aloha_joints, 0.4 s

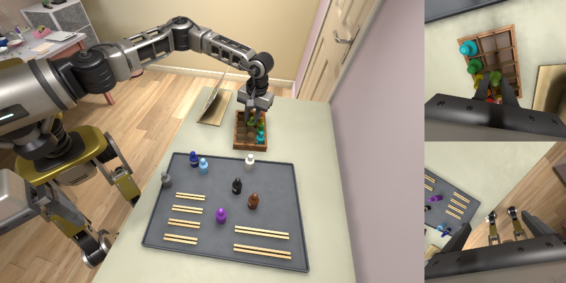R joints 115 11 -90 86 114 -97 76, 403 16 267, 0 0 -100, 0 -100 0, 110. L joints 80 101 -88 86 -88 83 -87, 281 612 69, -1 0 -100, -95 -30 1, 26. Torso joints 375. Base. Camera 623 184 560, -54 38 -75, 62 79 -4
[1.389, 1.765, -1.531, 1.502, -1.527, 1.443, -1.526, 0.23, 2.010, 0.185, -1.567, 1.492, 1.997, -1.685, 1.333, 1.00, 0.375, 0.000, 0.000, 0.000]

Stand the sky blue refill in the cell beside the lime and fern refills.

[1.406, 1.783, -1.461, 1.556, -1.543, 1.523, -1.461, 0.23, 2.010, 0.186, -1.567, 1.493, 1.997, -1.684, 1.333, 1.00, 0.375, 0.000, 0.000, 0.000]
